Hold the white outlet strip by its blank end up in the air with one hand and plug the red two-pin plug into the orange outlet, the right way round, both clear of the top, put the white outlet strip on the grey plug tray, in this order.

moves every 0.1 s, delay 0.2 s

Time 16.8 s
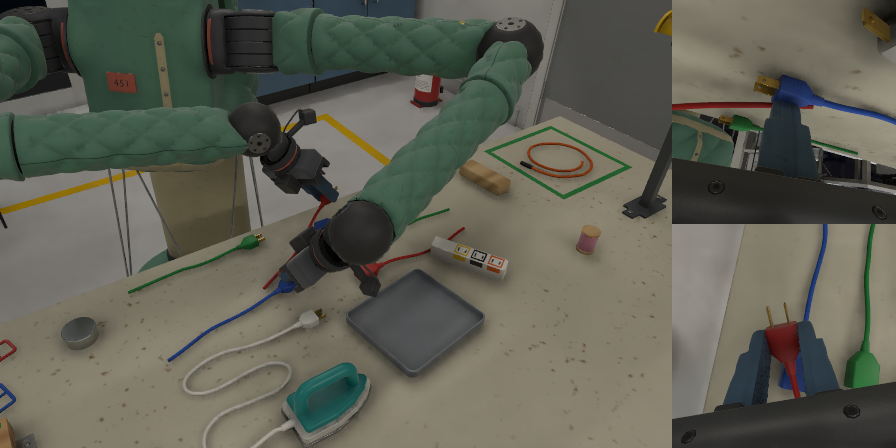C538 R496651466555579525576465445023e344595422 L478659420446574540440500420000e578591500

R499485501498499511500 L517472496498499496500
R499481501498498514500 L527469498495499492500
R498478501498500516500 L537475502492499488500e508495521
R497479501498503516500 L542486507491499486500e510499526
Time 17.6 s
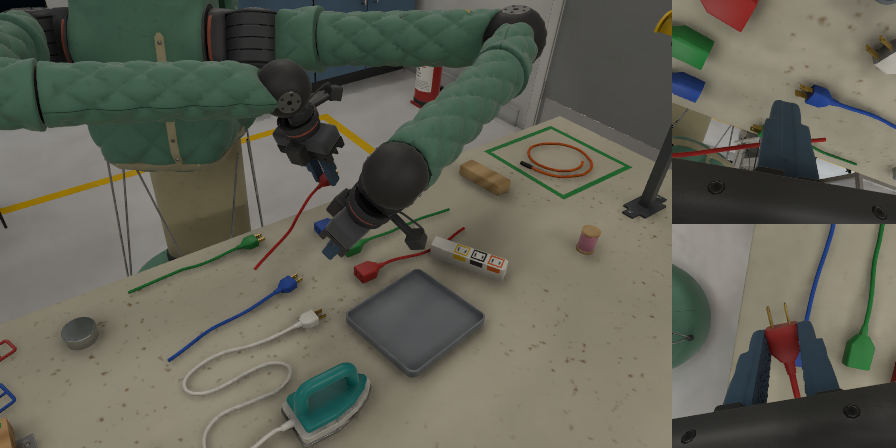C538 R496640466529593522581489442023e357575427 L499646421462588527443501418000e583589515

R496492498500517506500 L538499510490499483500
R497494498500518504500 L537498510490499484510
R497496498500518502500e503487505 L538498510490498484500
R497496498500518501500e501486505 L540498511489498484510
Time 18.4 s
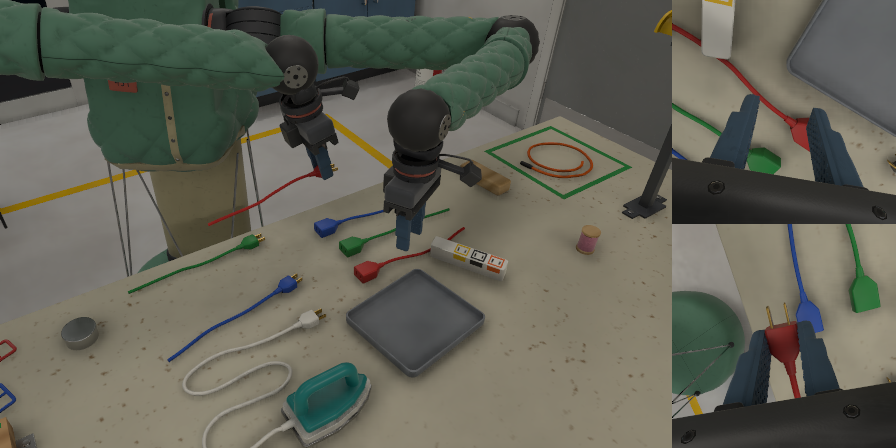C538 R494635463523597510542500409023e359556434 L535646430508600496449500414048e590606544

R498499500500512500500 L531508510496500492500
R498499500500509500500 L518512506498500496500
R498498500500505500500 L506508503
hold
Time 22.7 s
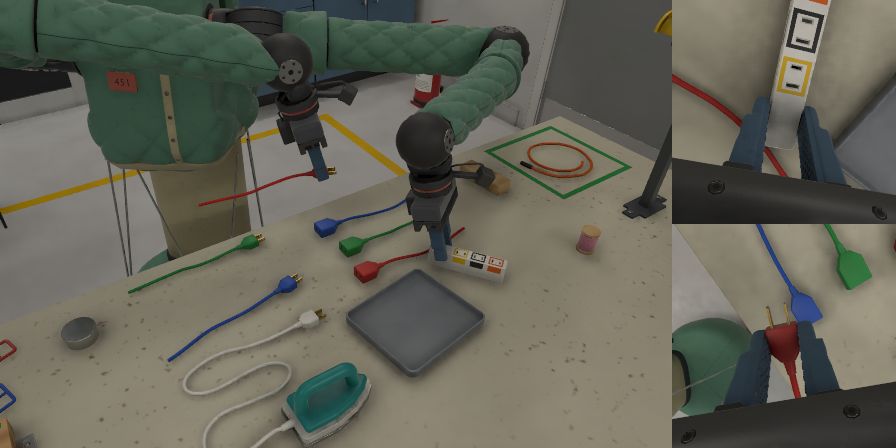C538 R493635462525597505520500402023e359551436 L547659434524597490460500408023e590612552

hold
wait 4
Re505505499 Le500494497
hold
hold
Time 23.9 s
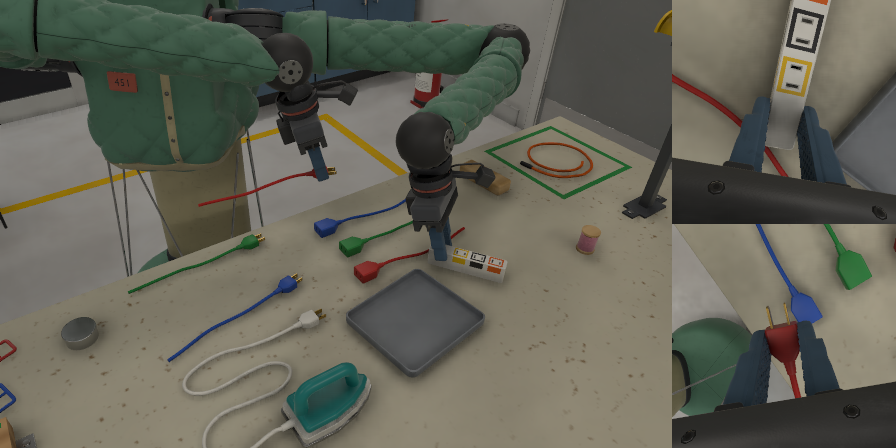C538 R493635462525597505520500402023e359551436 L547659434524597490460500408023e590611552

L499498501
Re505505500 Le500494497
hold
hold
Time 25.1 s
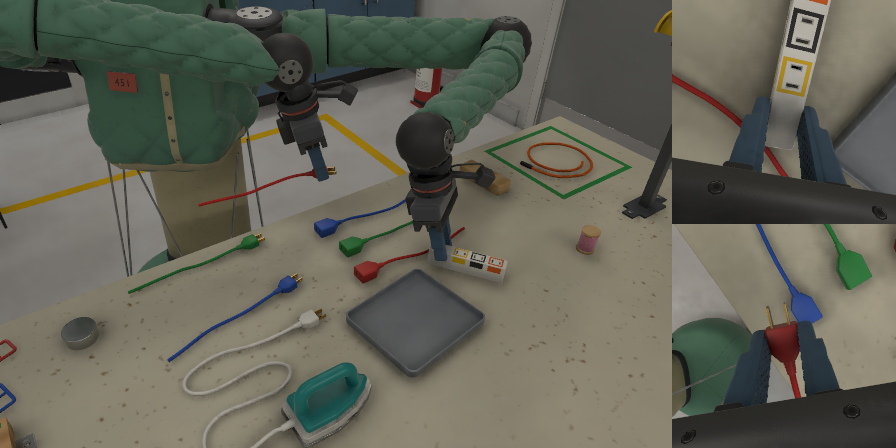C538 R493635462525597505520500402023e359550437 L547659434524597490460500408023e590607552

hold
hold
hold
Le500497497
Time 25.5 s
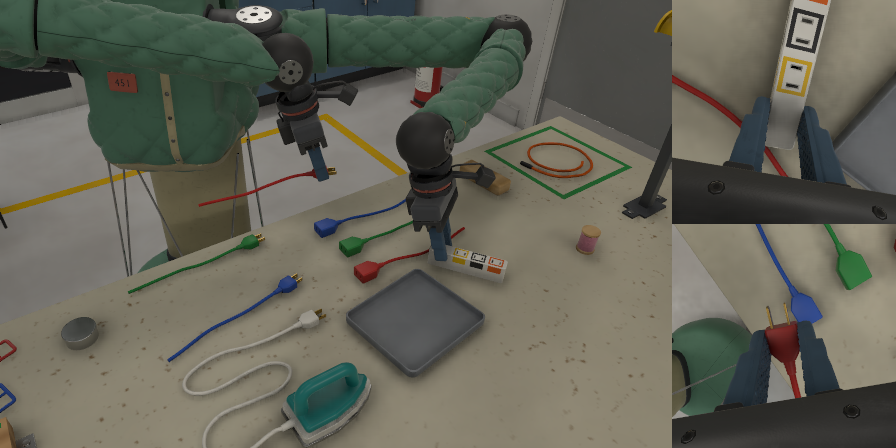C538 R493635462525597505520500402023e359550437 L547659434524597490460500408023e590606552

Re504507497
Re504509497 Le500496497
hold
hold
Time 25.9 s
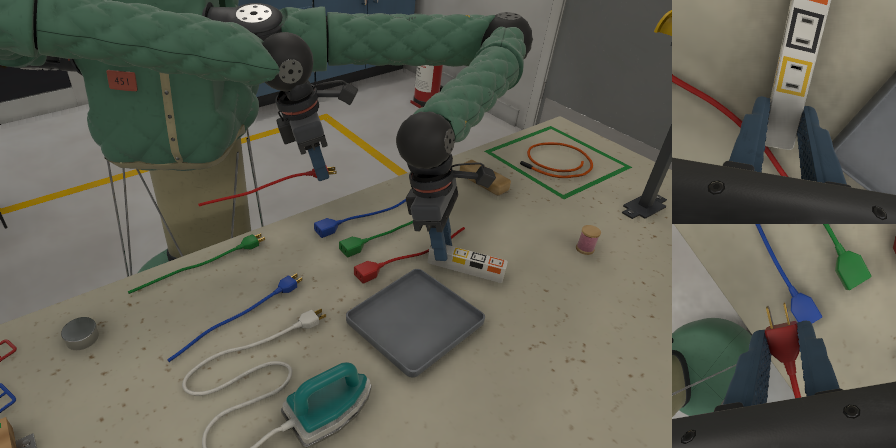C538 R493635462525597505520500402023e359550437 L547659434523597490460500408023e590605552

hold
Re505507498 Le500497496
hold
hold
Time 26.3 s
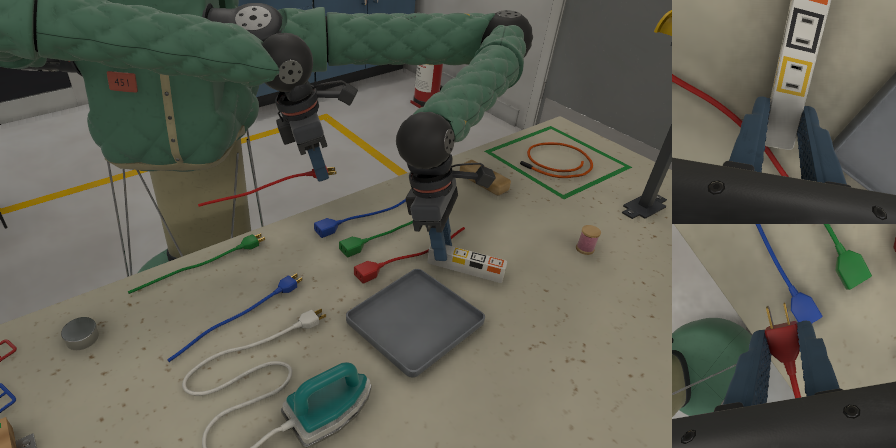C538 R493635462525597505520500402023e359551437 L547659434523597490460500408023e590604552

Le499497497
hold
hold
Re505506499 Le500497496
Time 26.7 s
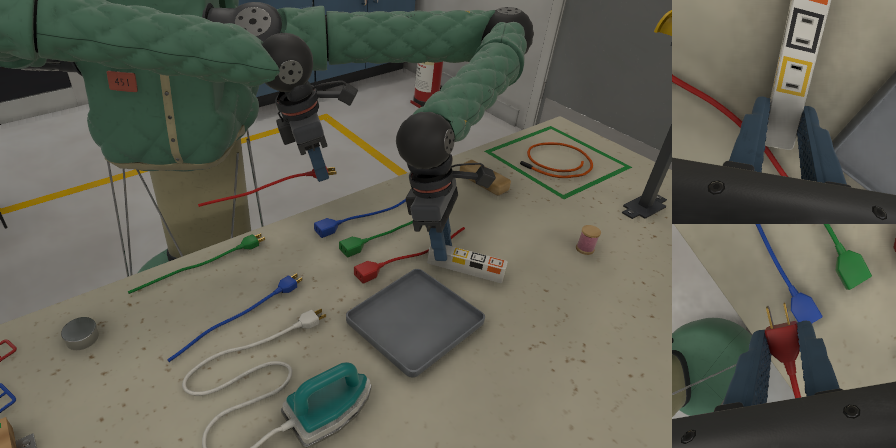C538 R493635462525597505520500402023e359551436 L547659434523597490460500408023e590602552

hold
hold
Le499496497
hold
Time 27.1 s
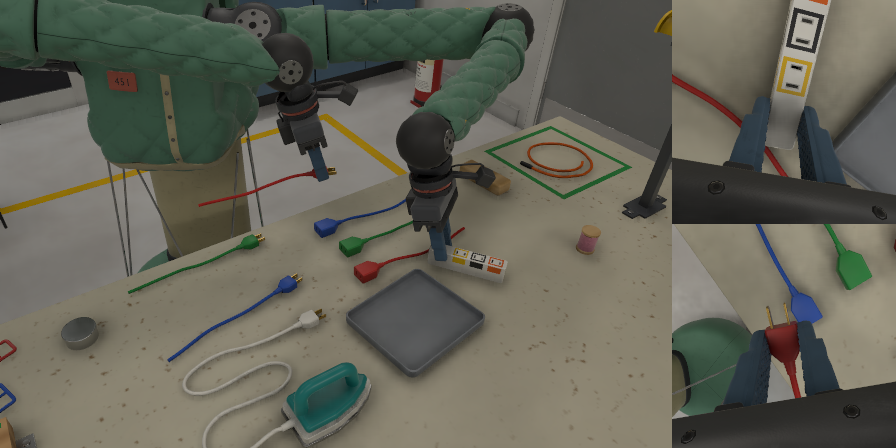C538 R493635462525597505520500402023e359551436 L547659434524597490460500408023e590600552

Le499496496
hold
Le499494496
hold
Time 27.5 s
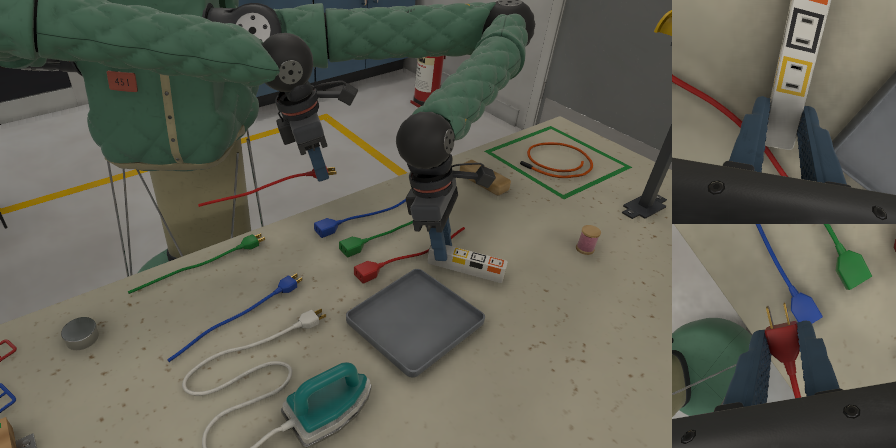C538 R493635462525597505520500402023e359551436 L547659434524597490460500408023e590598552

Le499495495
Le499495495
Le499493496
Le499494496
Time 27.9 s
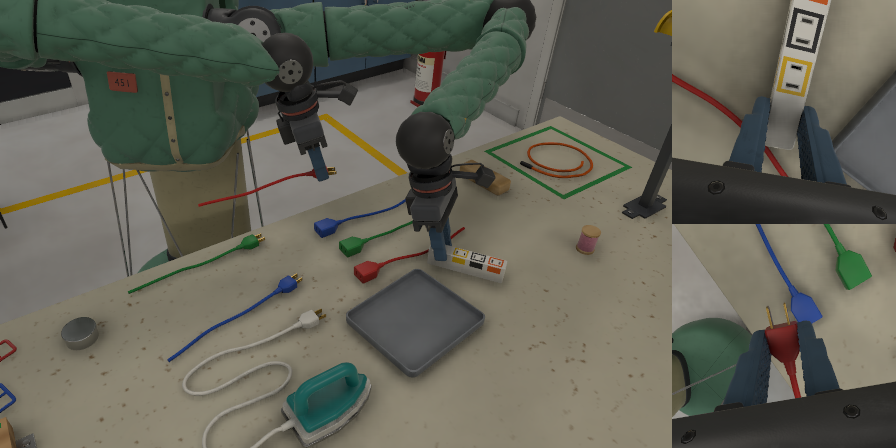C538 R493635462525597505520500402023e359551436 L547659434524597490460500408023e590593552

Le499493496
Le499491497
Le498490495
Le498487496
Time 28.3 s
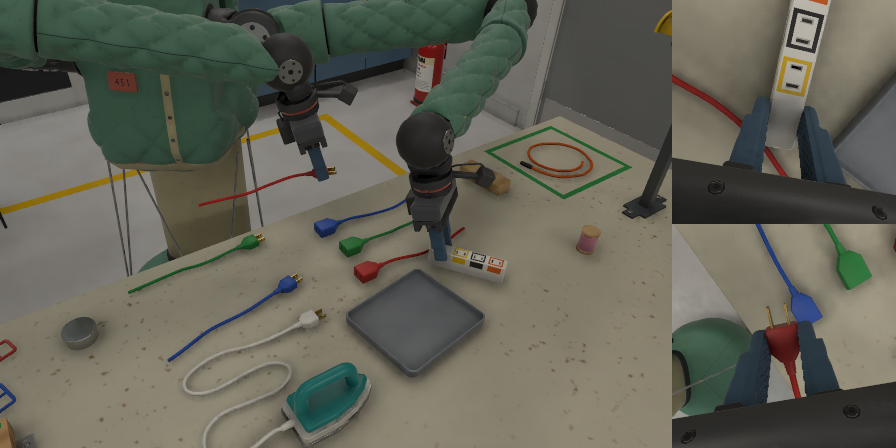C538 R493635462525597505520500402023e359551436 L547659434524597490460500408023e589589552

Le497485495
Le496482494
Le495481492
Le495479493
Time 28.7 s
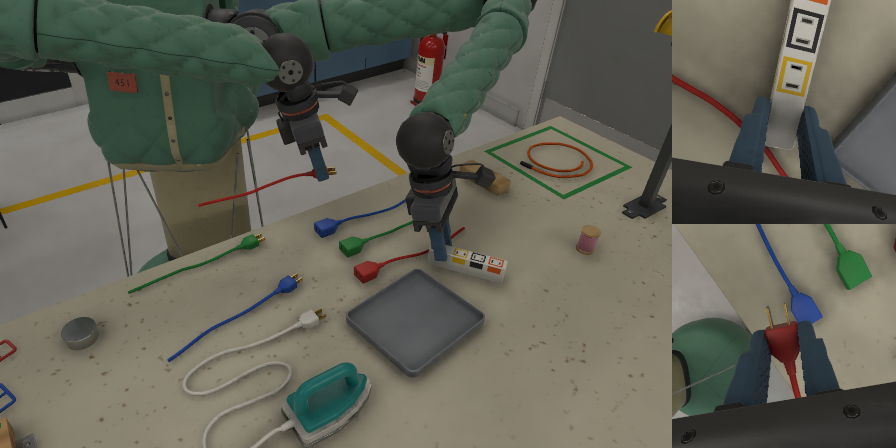C538 R493635462525597505520500402023e359551436 L547659434524597490460500408023e588580551

Le494478493
Le492476491
Le491475490
L500497501502500499500e493483487
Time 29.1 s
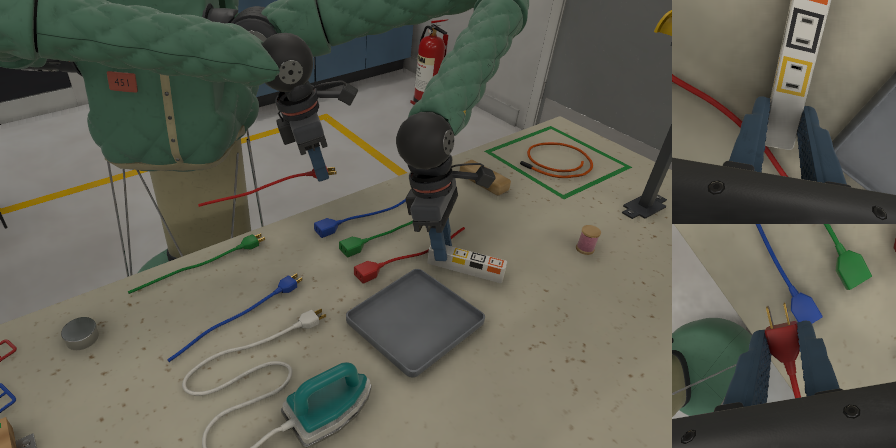C538 R493635462525597505520500402023e359551436 L547659434524597490460500408023e584565549

L500497501505500498500
L501496501509500496500
L502495501511500495500
L502495501514500493500
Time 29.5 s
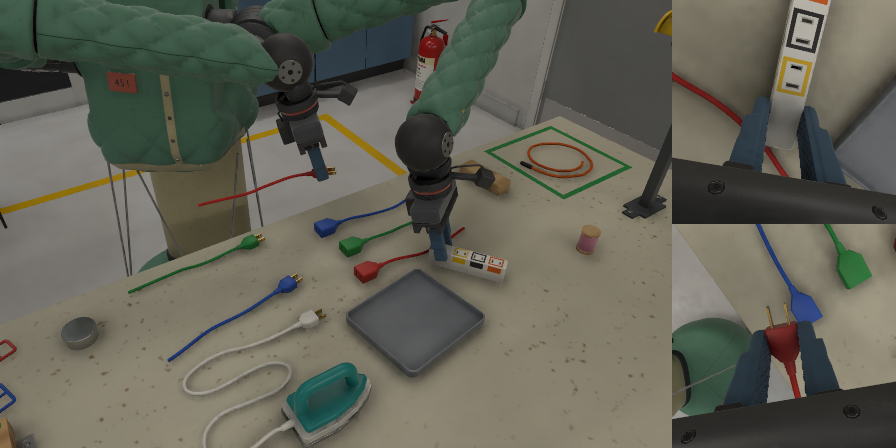C538 R493635462525597505520500402023e359551436 L547658434525597495460505408023e581559546

L501495502516500493500
L501495501516500493500
L502495501516500493500
L502496501516500492500
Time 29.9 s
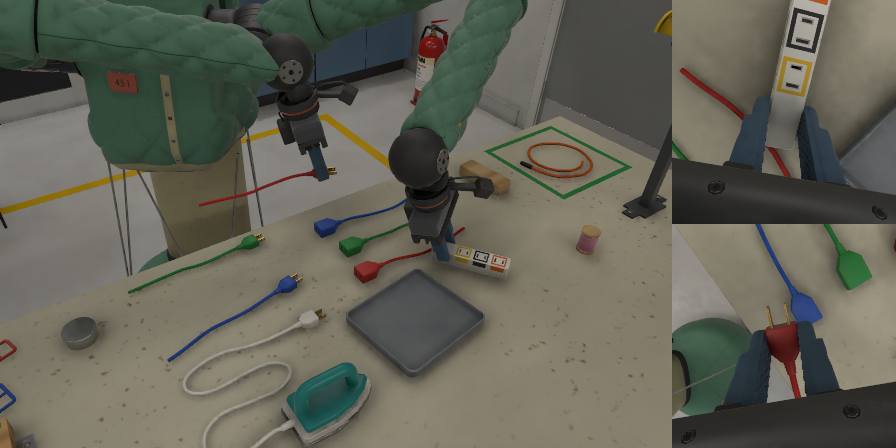C538 R493635462525597505520500402023e359551436 L548657434534593515462528412023e577554533

L502498500516500492500
L501499501516500493500
L502499501516500493500
L502499501515500493500
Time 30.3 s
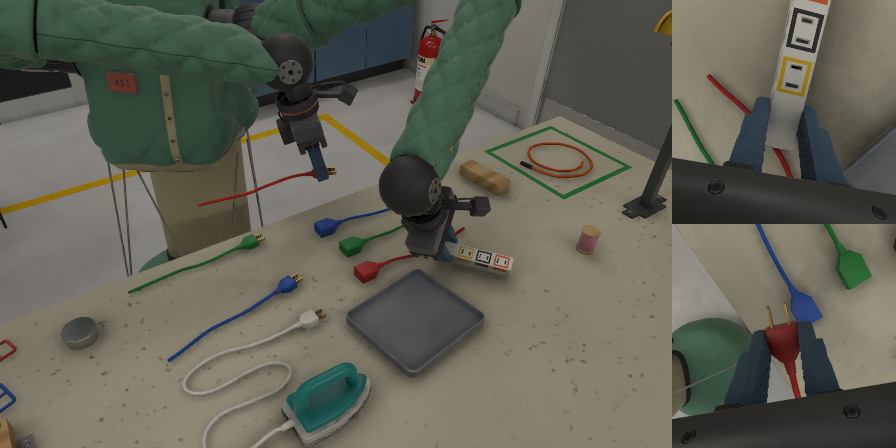C538 R493635462525597505520500402023e359551437 L549657434544583536466552421023e568545516

L501500501514500493500
L501500501512500494500
L501500501509500496510
L500499501506500498507
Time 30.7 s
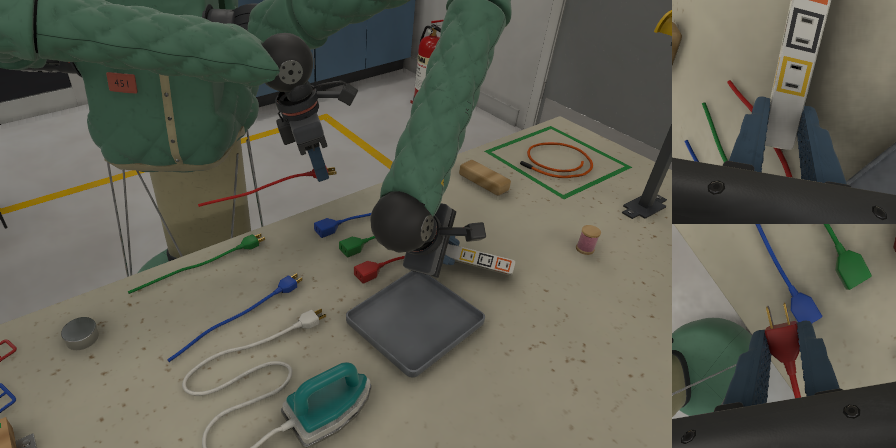C538 R493635462525597505520500402023e359551437 L550658434551569552472570435023e559541500

hold
hold
hold
L498496499
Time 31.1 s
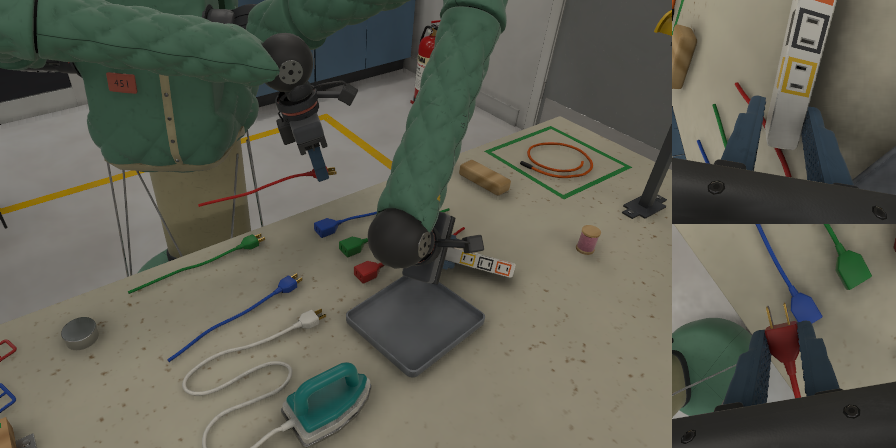C538 R493635462525597505520500402023e359551437 L550658434552563557474576440030e555540494

L496493497
L493491494
L492489493499500500510
L493490494498500501500
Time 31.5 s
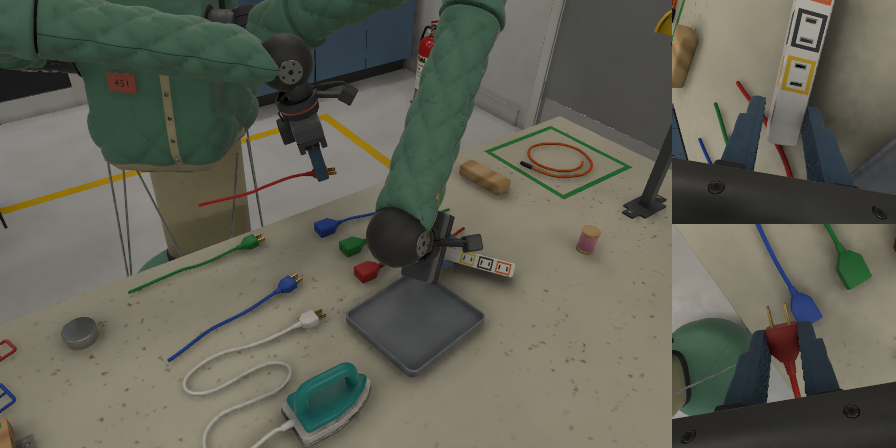C538 R493635462525597505520500402023e359551437 L549657432552563557474576440030e554540493

L496493497495500502522
L497496498491500503500
L496495497488500505500
L497494498485500506500
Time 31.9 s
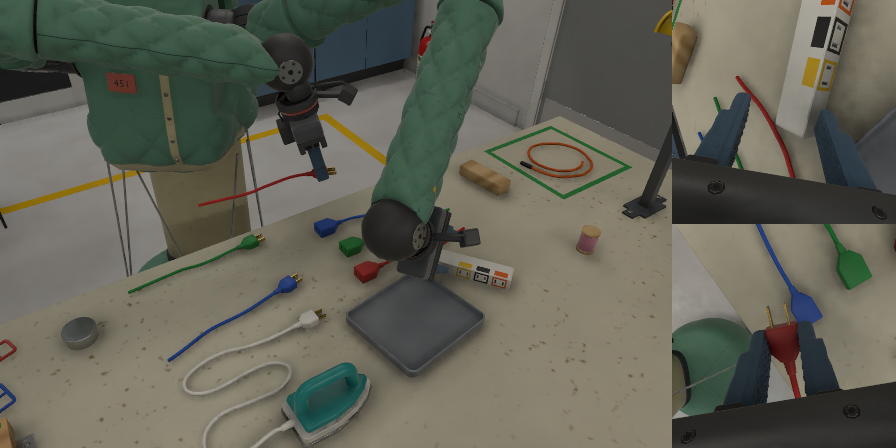C538 R493635462525597505520500402023e359551437 L547654430551568552472571435052e556539496

L498494500484500507500
L500496503484500507500
L501498504484500507500
L502500504483500507500
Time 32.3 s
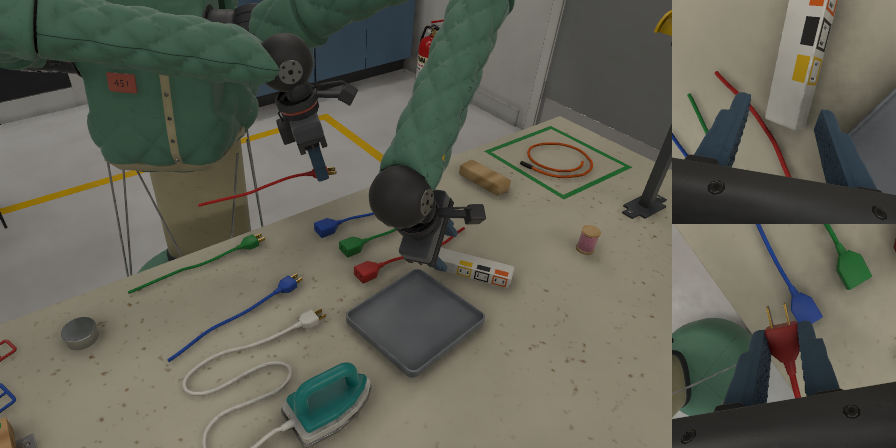C538 R493635462525597505520500402023e359551437 L547653429544581538467554423052e562540507

L502500504483500507500
L501500505484500507500
L501500505484500507500
L502500504484500506500
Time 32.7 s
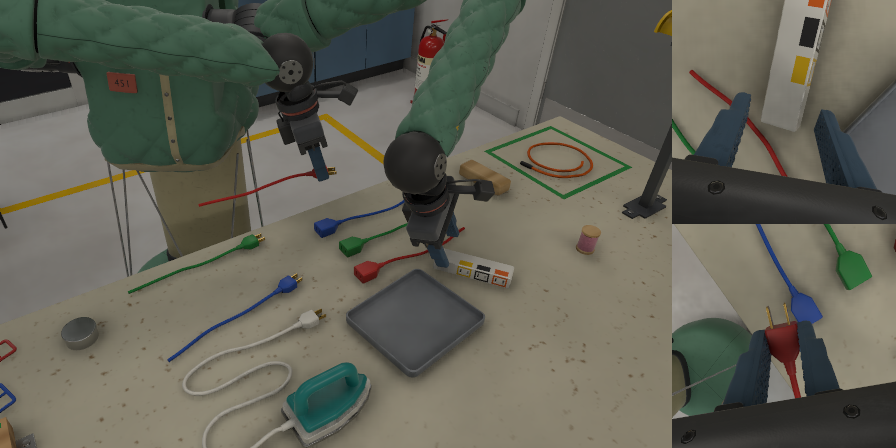C538 R493635462525597505520500402023e359551437 L548653431535592517462531413052e573549525

L501500503485500506500e513520532
L501499503488500505500
L500498503491500504500
L499499502494500502500
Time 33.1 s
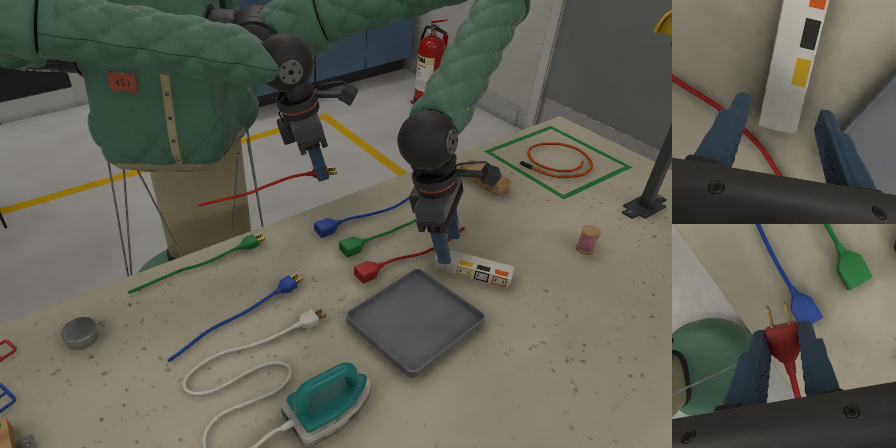C538 R493635462525597505520500402023e359551436 L549654432526596496460507408052e581560543

hold
L500498502500500500500
hold
L499498501
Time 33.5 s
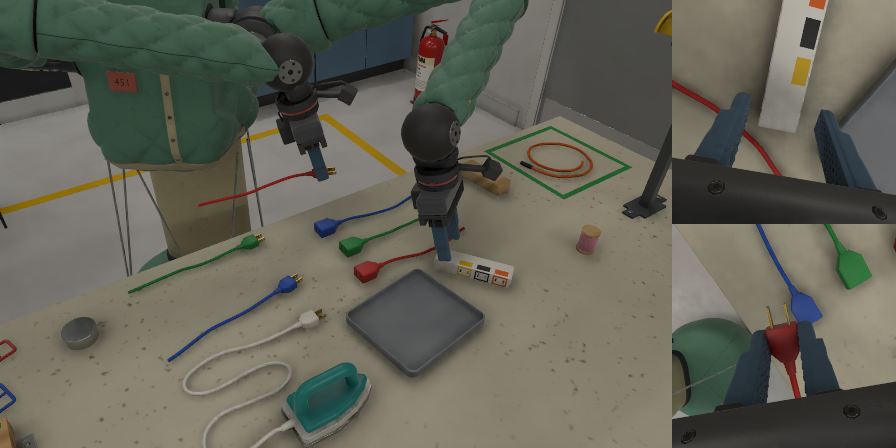C538 R493635462525597505520500402023e359551436 L549654432524597490460500408052e582561549

L500502501
L502509500
L504514500
L504517499
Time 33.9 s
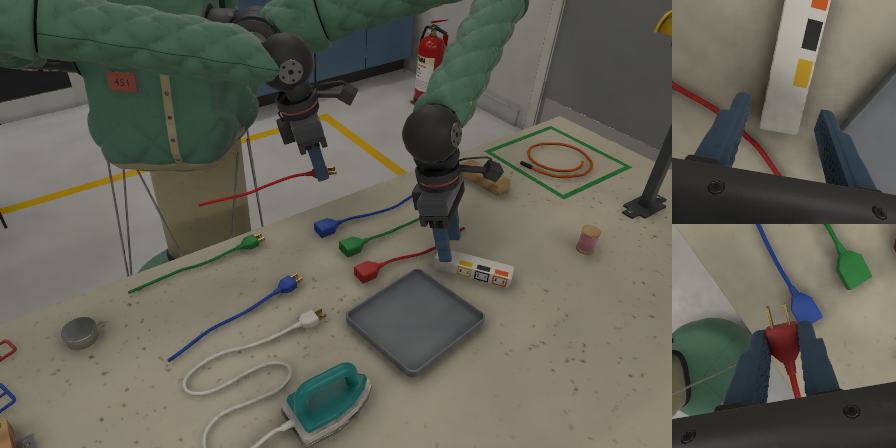C538 R493635462525597505520500402023e359551436 L549655432524597490460500408052e582561549

L503514499
L502509500
L501503501
hold
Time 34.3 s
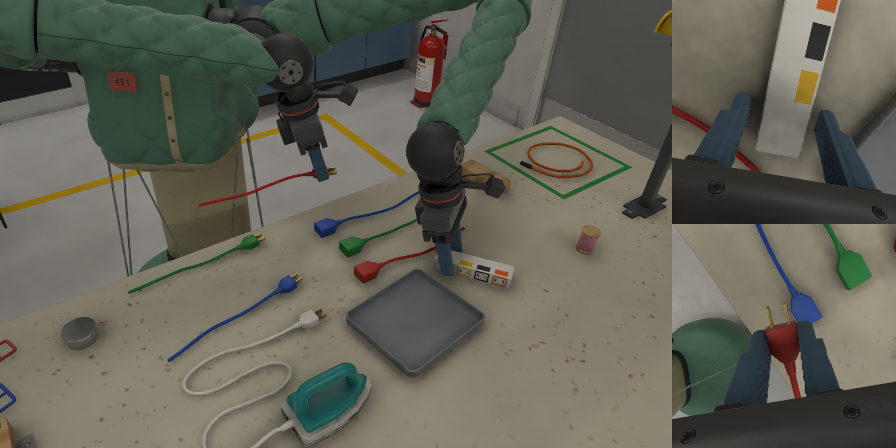C538 R493635462525597505520500402023e359551436 L551663432524597490460500408052e584566547

hold
L500498501500500500460
L500498501500500500460
L499498501500500500460
L499498501500500500460
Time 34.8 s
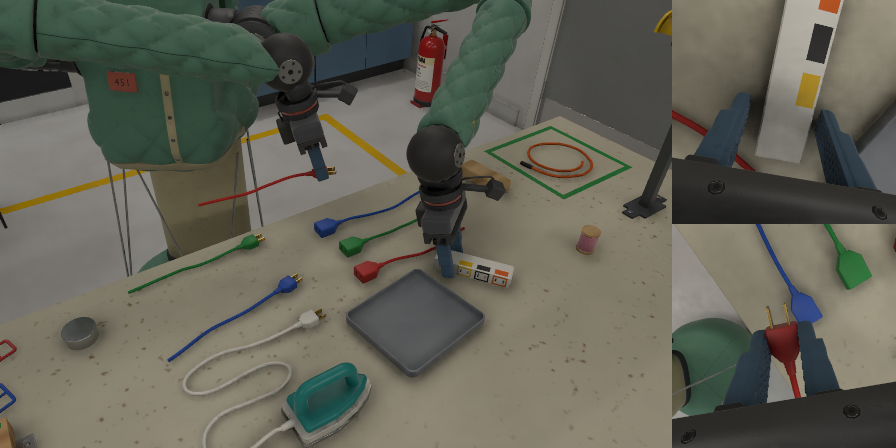C538 R493635462525597505520500402023e359551436 L551663432524597490460500408052e584566547

L499498501500500500490
L499498501500500500490
L499498501500500500490
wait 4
R503499492 L499489501500502500500e499498498
R507499482 L499480501500506500500
